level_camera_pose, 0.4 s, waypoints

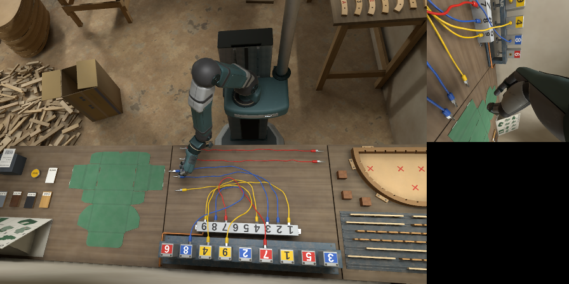R -332 1235 365, -70 71 -3, -4 -7 -100, 12, tips 15 28 124, 16 66 126, 6 43 74. Base. Camera 1388, -13 92 37, 99 14 0
R417809341430571497496493400012t500500500i500500500m500500500 B500500500

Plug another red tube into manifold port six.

R417809341430571497496493400011 B455500502
